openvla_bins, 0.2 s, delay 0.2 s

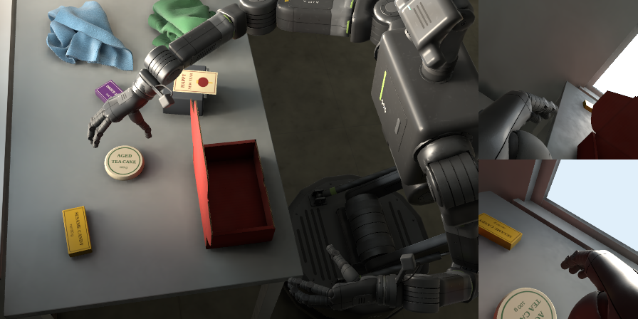R -291 -50 1434, -12 74 67, -93 15 -34, 96, tips 15 -20 118, 21 111 120, 4 114 121, -13 113 117, -27 108 100. L 155 225 1222, -67 -45 59, 73 -53 43, 96, tips 15 12 123, 21 -106 124, 4 -106 125, -13 -107 122, -28 -104 102. Base. Camera 2057, 7 -52 -85

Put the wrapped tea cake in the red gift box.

128 132 129 130 130 126 255 128 127 128 128 129 127 128 129 128 128 128 128 128 128 128 128 128 128 128 128 128 255 128 128 128 128 128 128 128 128 128 128 128 128 128 128 128 128 128 128
